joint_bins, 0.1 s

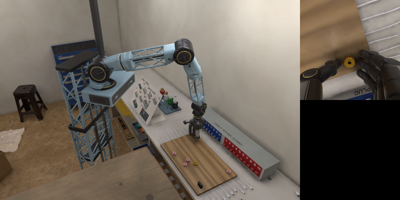R joints -14 72 13 95 -43 18 -52, 639 258 42, -1 0 -100, -36 93 0, 41, tips 0 -33 176, 30 31 178, 0 31 178, -30 30 178. Torso joints 797. Base. Camera 759 -1016 1156, -30 79 -53, 94 34 -2

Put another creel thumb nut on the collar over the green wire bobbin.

128 128 128 128 128 128 128 56 128 131 128 128 125 128 128 126 128 128 124 128 128 128 128 128
